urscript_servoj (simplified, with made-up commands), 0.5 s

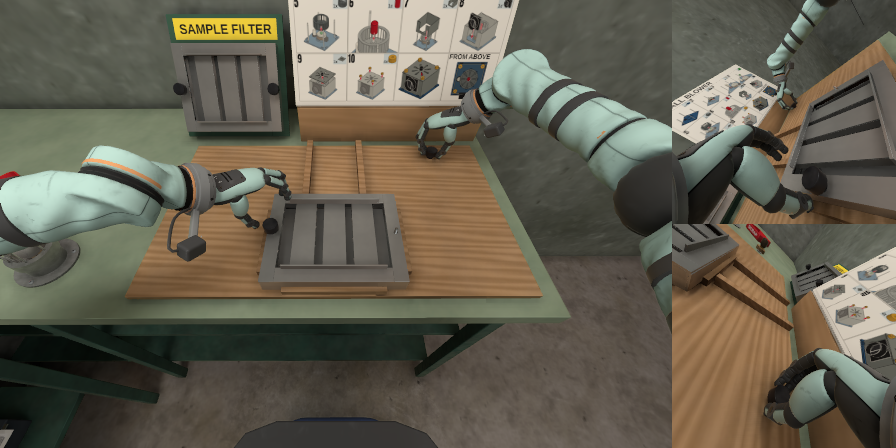R joints 90 46 -70 41 139 -74 -33, 702 -218 29, 0 0 -100, 50 87 0, 20, tips 13 22 105, 18 54 105, 3 54 105. L joints 67 75 -52 131 71 -51 51, 486 111 80, 21 -22 -95, -66 68 -31, 56, tips 13 -5 105, 18 -74 105, 3 -74 105. Torso joints 176. Base. Head 0 40. Camera 189 0 424, 61 0 -79, 0 -100 0
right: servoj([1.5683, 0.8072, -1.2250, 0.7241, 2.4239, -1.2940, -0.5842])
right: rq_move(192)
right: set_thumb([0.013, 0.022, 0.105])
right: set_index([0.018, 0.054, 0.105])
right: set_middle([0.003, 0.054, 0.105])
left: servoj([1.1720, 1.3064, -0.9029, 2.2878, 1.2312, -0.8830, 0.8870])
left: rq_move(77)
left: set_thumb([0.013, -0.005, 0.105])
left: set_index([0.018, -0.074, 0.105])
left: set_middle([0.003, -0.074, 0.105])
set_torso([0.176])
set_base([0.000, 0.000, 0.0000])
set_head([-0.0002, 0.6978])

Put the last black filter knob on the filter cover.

right: servoj([1.6336, 0.8755, -1.2060, 0.8262, 2.4362, -1.3767, -0.4769])
right: rq_move(247)
right: set_thumb([0.014, 0.040, 0.099])
right: set_index([0.017, 0.045, 0.103])
right: set_middle([0.004, 0.049, 0.103])
left: servoj([1.1658, 1.3036, -0.9044, 2.2844, 1.2245, -0.8795, 0.8835])
left: rq_move(76)
left: set_index([0.018, -0.073, 0.105])
left: set_middle([0.003, -0.073, 0.105])
set_base([0.000, 0.000, -0.0004])
